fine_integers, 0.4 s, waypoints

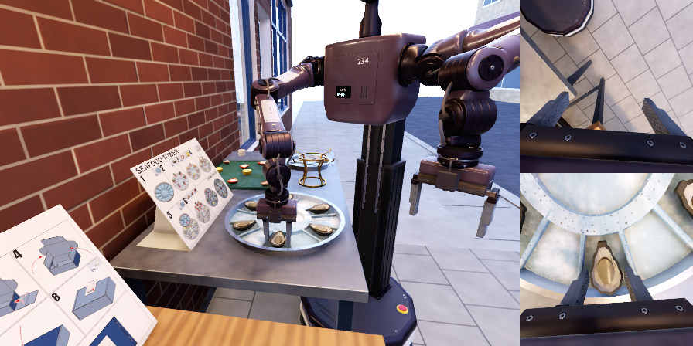R 516 26 38, 0 -1 -100, -63 78 -1, 52. L 380 390 196, 0 0 -100, 0 100 0, 110. Base. Camera 974 535 482, -59 -74 -33, -77 63 -5
51646,2566,3803,-10412,29624,-121,5180,38050,38997,19629,-4,-31395,33,11000,0,0,0

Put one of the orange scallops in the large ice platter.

51597,2491,4758,-10415,29630,-125,5180,38052,38991,19632,-2,-31406,17,11000,5,6,2
